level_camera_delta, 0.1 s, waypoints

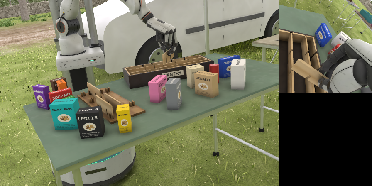R 114 340 1515, 2 100 0, 92 -2 -39, 1, tips 21 54 176, 33 76 178, 9 75 178, -14 61 80, -31 59 72. Base. Camera 491, -4 34 94, 99 12 0

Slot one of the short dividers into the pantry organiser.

R525500512500486499499t501518494i498492497m499491496r500500500l501499501
